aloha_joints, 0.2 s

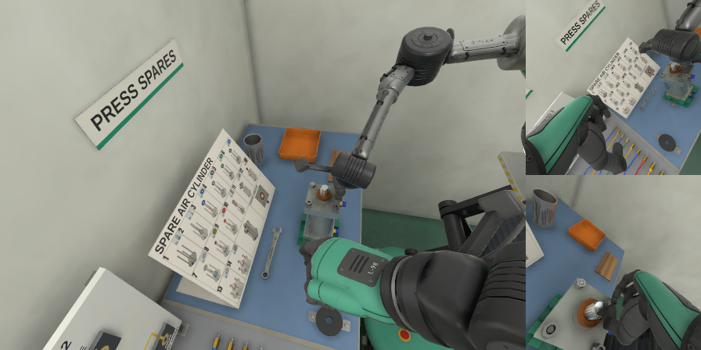R joints 88 -2 -104 71 83 -112 165, 436 7 180, -2 0 -100, -5 -100 0, 6, tips 18 33 106, 19 63 107, 6 45 64, -9 41 56, -22 41 52. L joints 46 87 -30 117 91 -67 6, 439 323 362, 1 0 -100, -91 42 -1, 32, tips 16 -15 108, 16 -79 108, 6 -43 74, -10 -40 66, -21 -39 59. Torso joints 358. Base. Camera 475 453 729, 25 -63 -74, -96 -26 -10
[0.808, 1.516, -0.525, 2.050, 1.587, -1.164, 0.098, 0.33, 0.016, -0.015, 0.108, 0.016, -0.079, 0.108, 0.006, -0.043, 0.074, -0.010, -0.040, 0.066, -0.021, -0.039, 0.059, 1.544, -0.027, -1.816, 1.244, 1.453, -1.954, 2.881, 0.06, 0.018, 0.033, 0.106, 0.019, 0.063, 0.107, 0.006, 0.045, 0.064, -0.009, 0.041, 0.056, -0.022, 0.041, 0.052, 0.358, 0.000, 0.000, 0.000]

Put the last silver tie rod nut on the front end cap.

[0.810, 1.516, -0.523, 2.051, 1.587, -1.168, 0.099, 0.33, 0.016, -0.014, 0.108, 0.016, -0.079, 0.108, 0.006, -0.043, 0.074, -0.010, -0.040, 0.066, -0.021, -0.039, 0.060, 1.585, 0.009, -1.846, 1.343, 1.416, -1.898, 2.784, 0.05, 0.018, 0.033, 0.106, 0.019, 0.063, 0.107, 0.006, 0.044, 0.063, -0.009, 0.041, 0.056, -0.021, 0.041, 0.051, 0.357, 0.000, 0.000, 0.000]
